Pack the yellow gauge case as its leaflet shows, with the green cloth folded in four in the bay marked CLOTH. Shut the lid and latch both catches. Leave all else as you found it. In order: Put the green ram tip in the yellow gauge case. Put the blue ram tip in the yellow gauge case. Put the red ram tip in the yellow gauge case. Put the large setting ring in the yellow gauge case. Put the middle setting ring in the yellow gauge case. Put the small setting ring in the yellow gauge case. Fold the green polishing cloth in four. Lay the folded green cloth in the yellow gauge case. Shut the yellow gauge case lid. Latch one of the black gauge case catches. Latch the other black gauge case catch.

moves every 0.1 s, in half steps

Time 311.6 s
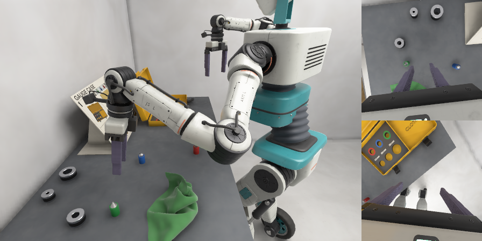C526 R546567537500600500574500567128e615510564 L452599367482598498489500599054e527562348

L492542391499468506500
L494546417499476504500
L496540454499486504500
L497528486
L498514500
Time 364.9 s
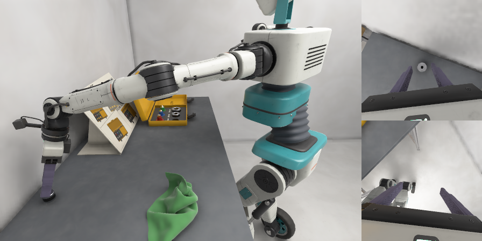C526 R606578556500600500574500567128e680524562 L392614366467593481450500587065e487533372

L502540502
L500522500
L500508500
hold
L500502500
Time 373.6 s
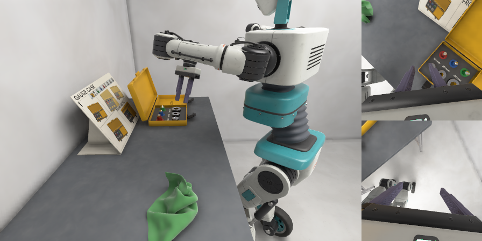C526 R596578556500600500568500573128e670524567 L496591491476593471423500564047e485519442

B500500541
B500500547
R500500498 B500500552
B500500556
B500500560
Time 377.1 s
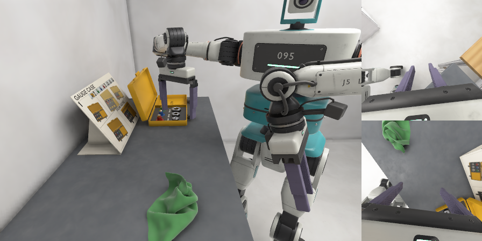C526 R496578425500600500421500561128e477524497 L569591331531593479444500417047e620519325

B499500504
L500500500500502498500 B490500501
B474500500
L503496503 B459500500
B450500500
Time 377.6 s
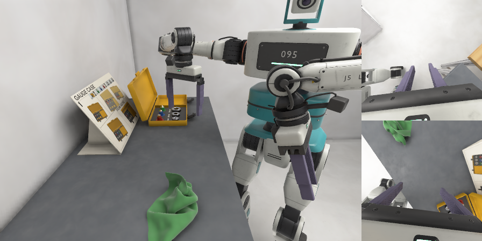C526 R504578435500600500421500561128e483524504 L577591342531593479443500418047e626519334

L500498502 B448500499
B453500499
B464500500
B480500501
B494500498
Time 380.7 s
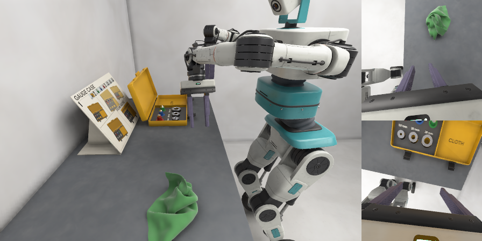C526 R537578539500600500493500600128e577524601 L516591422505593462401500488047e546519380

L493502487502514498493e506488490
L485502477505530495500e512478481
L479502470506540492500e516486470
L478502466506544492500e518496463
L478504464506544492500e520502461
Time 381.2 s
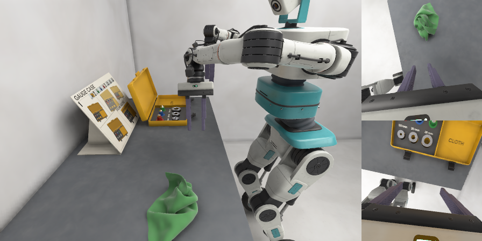C526 R537578539500600500493500600128e578524601 L512592415499594466401505516040e549516374

L478504464506544492500e520502463
L478504466506546492500
L478502466506546492500
L478502466506546490500
L478504466506546492500
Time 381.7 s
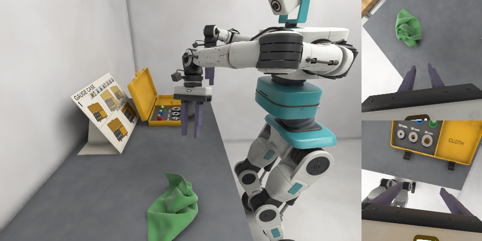C526 R537578539500600500493500600128e578524601 L506593406494596474418510556040e555517364

L478504466506544492500
L478502466505544493500
L478502466505546493500
L480504466506546492500
L480504467506546490500
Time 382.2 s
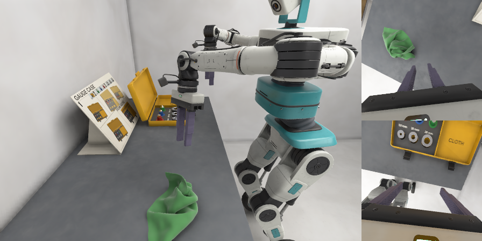C526 R537578539500600500493500600128e578524601 L501594397491598482446511584040e561520356

L480504466506546492500
L480502466506546492500
L480502466506546492500
L480504466505546493500
L482504465505546493500
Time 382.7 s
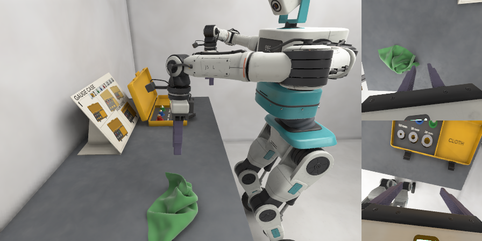C526 R537578539500600500493500600128e578524601 L495595386494600493493507599040e564523353

L482502467506546492500
L482504467506544492500
L485506471505540493500
L487508476503536495500
L491514486502522498500
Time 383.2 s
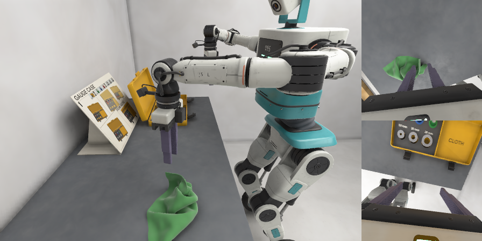C526 R537578539500600500493500600128e578524601 L490596378499600500532500595040e562525354

L496516493
L499510496
L500504498
hold
hold
hold
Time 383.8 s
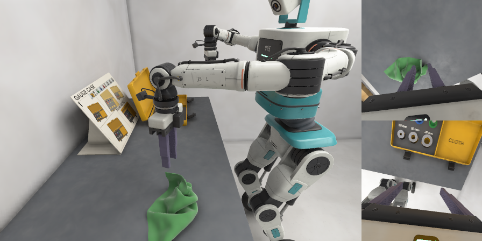C526 R537578539500600500493500600128e578524601 L490598377500600500535500594040e562527354

L498530498e497506503
L495558497502500498500e494518508
L495566497e492524508
L496556499500500500500
L500536500
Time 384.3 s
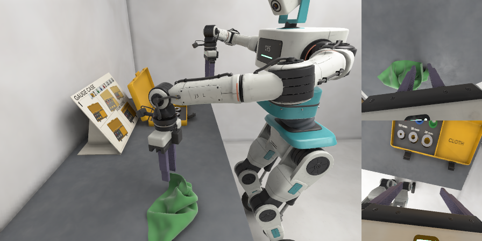C526 R537578539500600500493500600128e578524601 L489612377501600500535499594040e560531356

L500520500
L500508498
hold
L500500500
L500500500500500500460
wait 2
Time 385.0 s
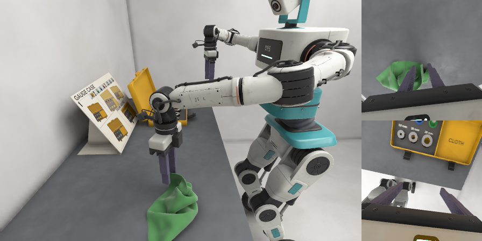C526 R537578539500600500493500600128e578524601 L489614376500600500535500594040e560532356

hold
hold
hold
hold
hold
R498502480492510492460 L503468505500494500500
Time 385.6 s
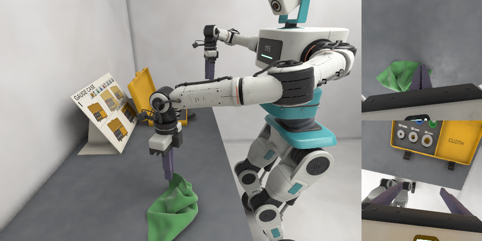C526 R537578539500600500493500600128e578524601 L489614376500600500535500594002e560532356

R495506458484518483460 L506436509500488500500
R494508444479524478460 L508414510500486500500
R492508438476528475500 L513408511500484500500
R491508434476528475460 L515404513500484498500e509456496
R491508434476528475460 L516404517500484498500e506454501
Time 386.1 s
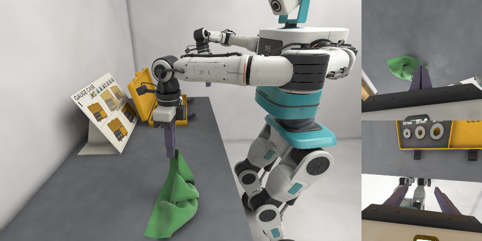C526 R535580525517597481514516598088e569525596 L491594379499600500523500597002e563523354

R491506434474530475500 L520406524500482498500e505458503
R490504435474530475500 L525408527502482498500e505462503
R488504435474528475500 L527410531502482500500e507460503
R488504435474528475500 L533414536500482500500
R488504437476530475500 L538418541500480498500
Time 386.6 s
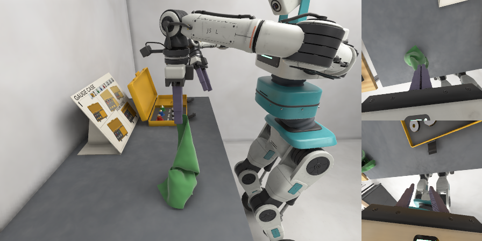C526 R533582505532581451549531582050e563529593 L499566387499600500505500600002e565512354

R488504435476530475500 L541422544500480498500
R486504436474528475500 L541424546500482500500
R484502436474528475500e492520494 L543426548502482500500e508460510
R484500438474530475500 L544428550502480498500e512444518
R484502438476530475500 L544428550500482498500e515436523
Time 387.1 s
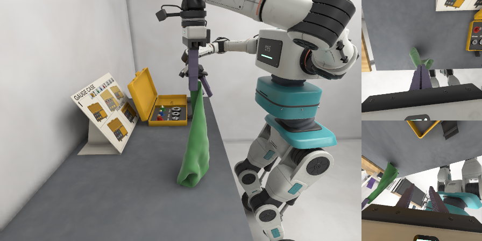C526 R529583487532558425576531557050e560535590 L510545400499600500486500599002e568500357

R482502438476530475500 L541434548500484500500e517442523
R482502438474530475500 L538442541502484500500e515456519
R482500438474530475500 L527460527502488498500e509470514
R482500438476528475500 L514476515e507478511
R480502439476528475500 L506490507500498500500
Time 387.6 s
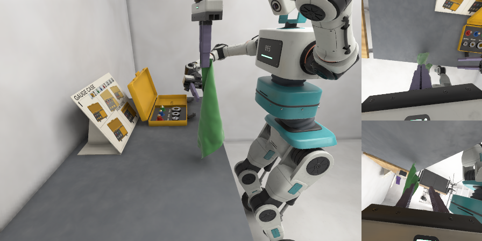C526 R524583472522534408593521530050e559545588 L519532409500600500475500597002e571489362

R479502441474530475500
R482502447476528477500
R484502454481524480500
R489500468487516487500
R494500483492510492500
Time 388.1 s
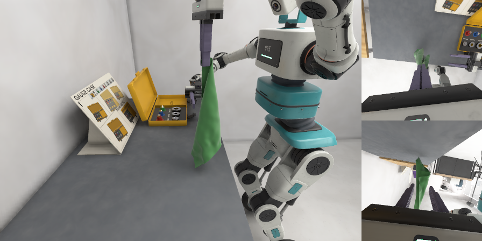C526 R519584457503511401600501503050e559557583 L519531410500600500474500597002e571489362

R498500492495506497500
R500500498
hold
hold
hold
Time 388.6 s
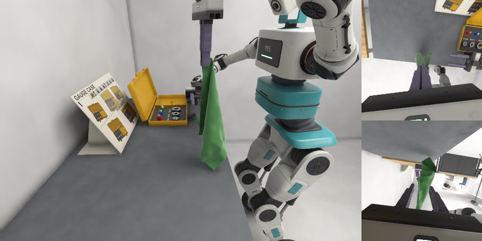C526 R519584456500509400600500500050e560559583 L519531410500600500474500597002e571489362

hold
hold
hold
hold
hold
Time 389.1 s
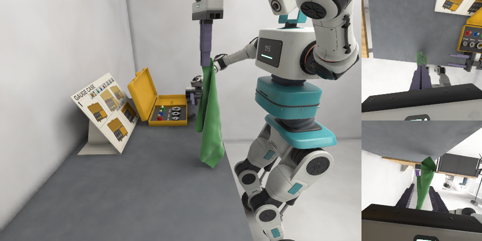C526 R519584456500509400600500500050e560559583 L519531410500600500474500597002e571489362

hold
hold
hold
hold
hold
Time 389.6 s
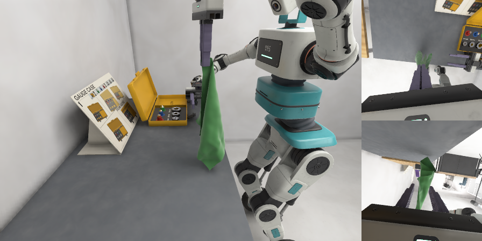C526 R519584456500509400600500500050e560559583 L519531410500600500474500597002e571489362

hold
hold
hold
hold
hold
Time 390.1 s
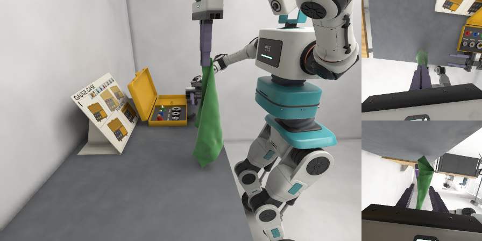C526 R519584456500509400600500500050e560559583 L519531410500600500474500597002e571489362

hold
hold
hold
hold
hold
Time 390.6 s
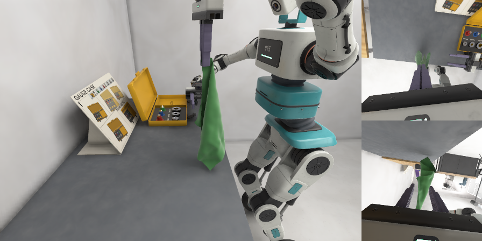C526 R519584456500509400600500500050e560559583 L519531410500600500474500597002e571489362

hold
hold
hold
hold
hold
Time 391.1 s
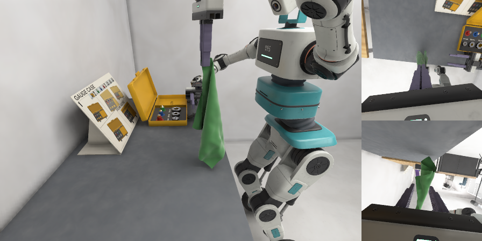C526 R519584456500509400600500500050e560559583 L519531410500600500474500597002e571489362

hold
hold
hold
hold
hold
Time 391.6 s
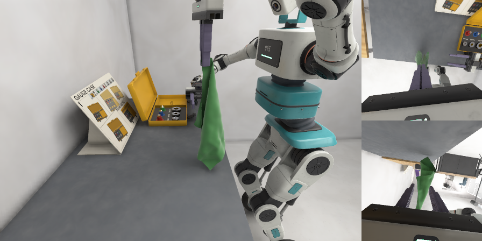C526 R519584456500509400600500500050e560559583 L519531410500600500474500597002e571489362

hold
hold
hold
hold
hold
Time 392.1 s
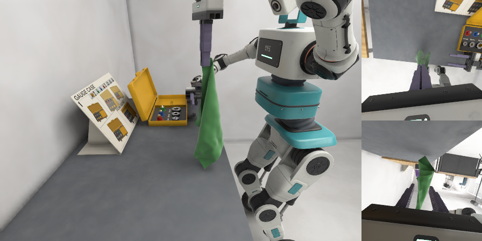C526 R519584456500509400600500500050e560559583 L519531410500600500474500597002e571489362

hold
hold
hold
hold
hold
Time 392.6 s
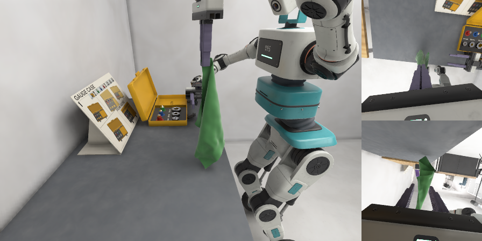C526 R519584456500509400600500500050e560559583 L519531410500600500474500597002e571489362

hold
hold
hold
hold
hold
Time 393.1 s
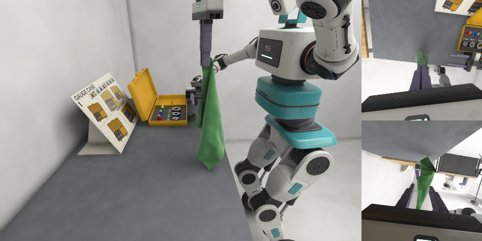C526 R519584456500509400600500500050e560559583 L519531410500600500474500597002e571489362

hold
hold
hold
hold
hold
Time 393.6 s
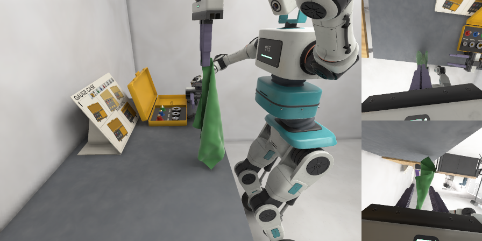C526 R519584456500509400600500500050e560559583 L519531410500600500474500597002e571489362

hold
L500500500500506500500
L500500500500516500500
L500500500500522500500
L500500500500526500500
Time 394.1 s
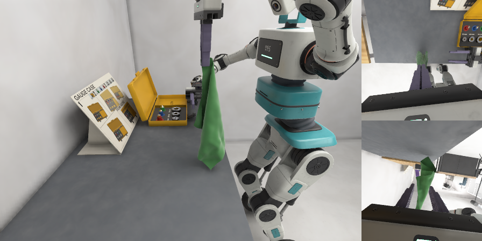C526 R519584456500509400600500500050e560559583 L519531410499600500487500599002e571489362

L500500500500530498500e502496502
L500500500500534498500e507488505
L500500500500538500500
L500498500500542502500
L500500498500542500500
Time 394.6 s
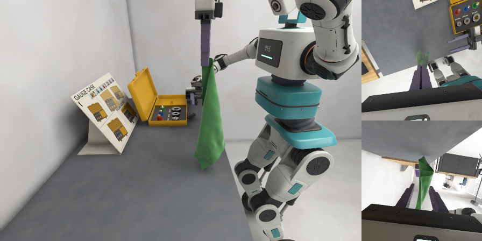C526 R519584456500509400600500500050e560559583 L519531410500600500523500597002e571489362

L500500500500542500500e498500500
L500500502500542500500e507490503
L500500502500542500500
L500500500500540500500e500498502
L500500498500536500500
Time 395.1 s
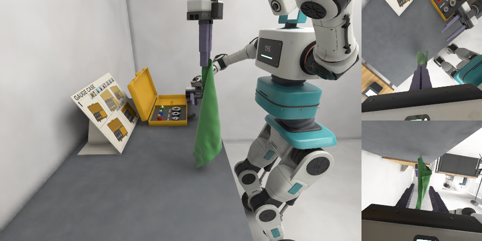C526 R519584456500509400600500500050e560559583 L519531410500600500558500581002e571488362

L500498500500532500500
L500500500500528500500
L498500500500524500500
L500500500500518500500
L500500500500510500500
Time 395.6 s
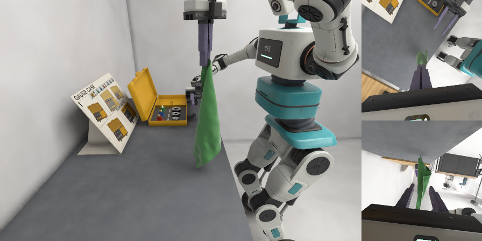C526 R519584456500509400600500500050e560559583 L519531410500600500574500567002e571490362

hold
hold
hold
hold
hold
hold
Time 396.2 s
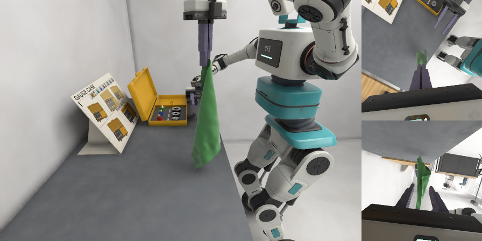C526 R519584456500509400600500500050e560559583 L519531410500600500575500566002e570490362

hold
hold
hold
hold
R499500496500498500490
R500498473500494500500
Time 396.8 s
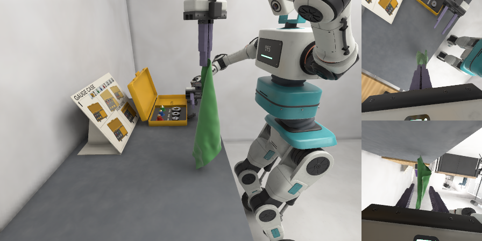C526 R519584456501509400600500501050e560559583 L519531410500600500575500566002e570490362

R500498447500490500500
R499500431500488500500
R499500422500486500500e446502434
R501500420500484500500
R503498421502486500500
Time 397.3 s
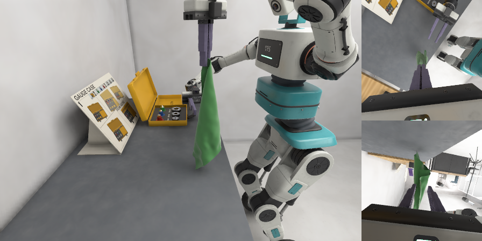C526 R519583437514508401599500514040e547561567 L519531410500600500575500566002e570490362

R505502429502492500500
R504502438500496500500
R505504448
R506504456
R505504468
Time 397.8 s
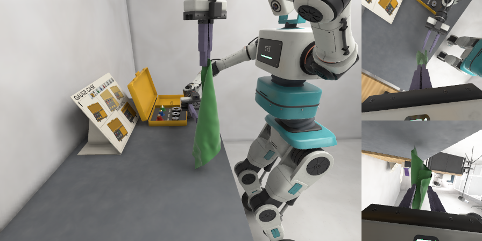C526 R520584422518508402598500519040e541563552 L519531410500600500575500566002e570490362

R502502483
R501500494
hold
hold
R500500500500500500460
hold
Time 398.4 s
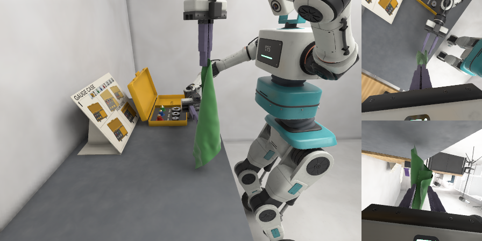C526 R521584418518509402598500518040e541563551 L519531410500600500575500566002e570490362

hold
hold
hold
hold
hold
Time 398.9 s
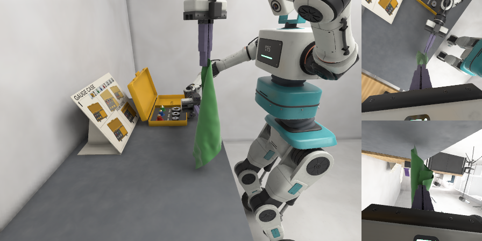C526 R521584418518509402598500518002e541563551 L519531410500600500575500566002e570490362

hold
R499498504502500500500 L500500500500498500500
R499490523513502501500 L500502500500480498500
R497480544523504503500 L500502500502460498500e505490503
R495474559531504503500 L498502500502448498500
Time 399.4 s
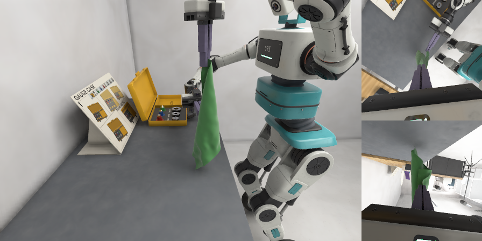C526 R521582423516517403599499516002e539555556 L519531410501600501564499577002e571489362

R494470565535502502500 L498502498501440496500
R494466567537504502500e498350535 L498504498501436496500e497498503
R494464567538504504500 L498504498501436496500e504492501
R494460567538504504500 L498504498503436495500
R496458564537504502500 L498502500503436495500
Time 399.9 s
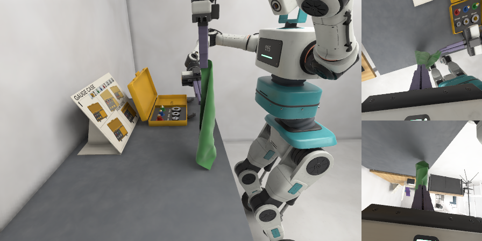C526 R519572441511549413599498511002e540517565 L518532410504600504509496599002e572487362

R493454561537504502500 L498504500501436496500e508492500
R492452557537504502500 L496502501501436496500
R496448554537504502500 L496502501503436495500
R495444552538504504500 L496504499503434495500e510492498
R495440550538502504500 L496504499501436496500
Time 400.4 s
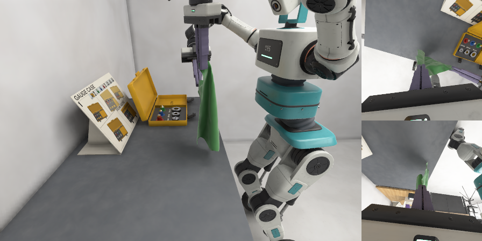C526 R517558457505575434600498505002e552488563 L517533410505600509450495586002e574485362

R494438546535502502500 L498502498501436496500
R493436543535504500500e538438461 L496504501501436496500
R495436540533504503500 L496504499503436497500
R496440538531502503500e521466467 L496502499503436495500e514488499
R497446533527502502500e510480471 L496502501503436495500
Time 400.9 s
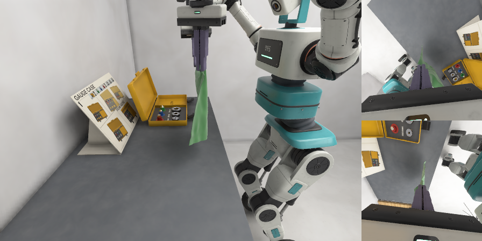C526 R516541469501592461600500502002e561473555 L516534409503599513409497541002e577484362

R495462524520502500500e507484476 L494502501501442496500
R497478513512502499500 L496504499501450496500
R499490504 L498502498500464498500
L500502500500478500500
L498500500500490500500
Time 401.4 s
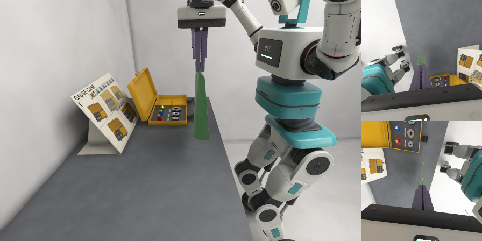C526 R515535473501596471600499500002e562471551 L515535409500599514400500502002e579482362

hold
L500500500
L500500502500500500500
hold
hold
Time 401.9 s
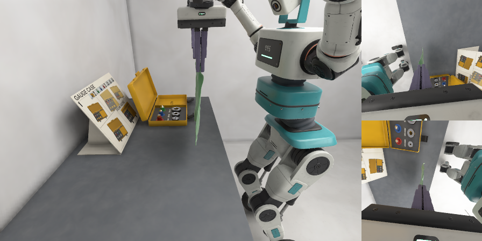C526 R515535473501596470600499500002e562471551 L515535409500599514400500500002e579482362

R482510500 L482508500
R453524500 L452522498
R426538500 L426538500
R412546501500500502500 L412546501
R429552502 L428552500e452522533
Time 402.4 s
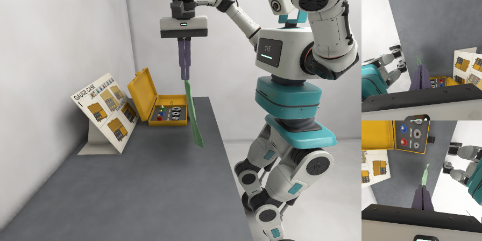C526 R501542473501596471600499501002e553477546 L501542409501599514400501500002e568486368

R459558501 L459558499e474524510
R496560499e483526514 L496560499e491530479
R524558499 L524558499500498502500e510528461
R543554499 L543556501e523518456
R555554500 L555556500e529512457
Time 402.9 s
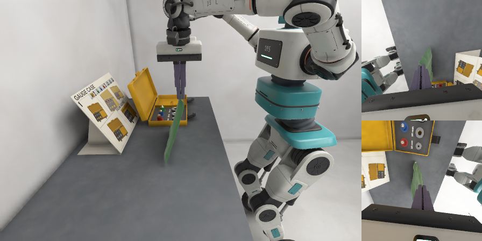C526 R501558473500596471600500501002e549483549 L501558409500599514400500500002e567492363

R562556501 L559556499
R562558501 L562558501
R560558501 L561558499
R560558501e500510516 L561558499
R561556499e495512515 L561556499e525532464
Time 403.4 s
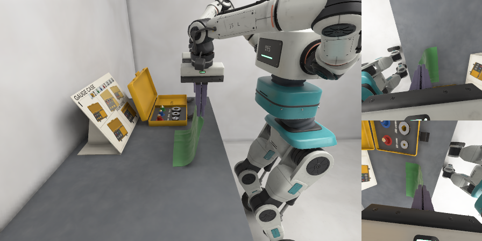C526 R517574473500596471600501500002e551483554 L518575409499599514400499500002e575497353

R561556499e497504505 L561556499e523536464
R557554499 L557554499
R553550500e495506497 L553550500
R541538501e492512502 L541540501
R525524501 L525524501
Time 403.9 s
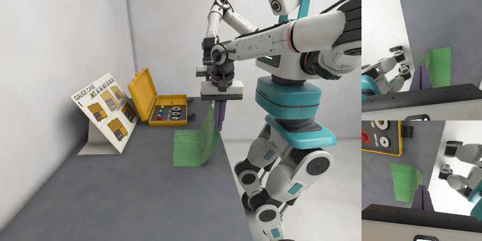C526 R532588473500596471600500500002e550484554 L532588409499599514400499500002e581504345

R512512499 L512512499e504514491
L504504499
hold
hold
hold
hold
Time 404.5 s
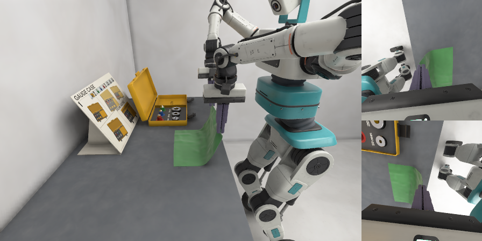C526 R534590473500596471600500500002e550484553 L534590409500599514400500500002e581506344

R496500501500500498500 L498502498
R480508500501500494500 L482510500501500494500
R461518500500500490500 L464522502499498488500
R449524501499500488500 L449530501500498484500
R443526501499498486500 L445532500500498482500
